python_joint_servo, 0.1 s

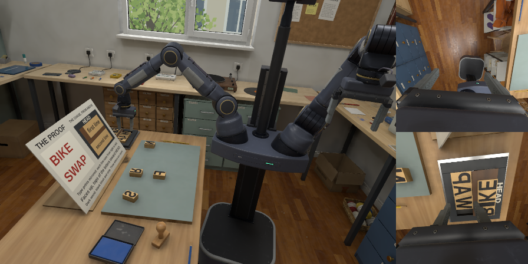R joints 67 32 -19 77 8 53 -98, 152 -704 67, 0 0 -100, 22 -98 0, 54. L joints -16 15 0 70 -20 101 13, 443 218 415, 0 0 -100, 0 -100 0, 110. Torso joints 574. Base. Camera 1176 -52 667, -87 -21 -45, -28 96 8
right.servo_j([1.164, 0.557, -0.331, 1.338, 0.146, 0.927, -1.707])
right.gripper.move(0.054)
left.servo_j([-0.284, 0.260, -0.005, 1.214, -0.341, 1.758, 0.231])
left.gripper.move(0.110)
torso.move(0.574)
base.move(0.000, 0.000, 0.000)

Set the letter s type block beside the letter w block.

right.servo_j([1.053, 0.455, -0.358, 1.475, 0.096, 0.896, -1.594])
right.gripper.move(0.064)
left.servo_j([-0.284, 0.261, -0.005, 1.212, -0.340, 1.758, 0.231])
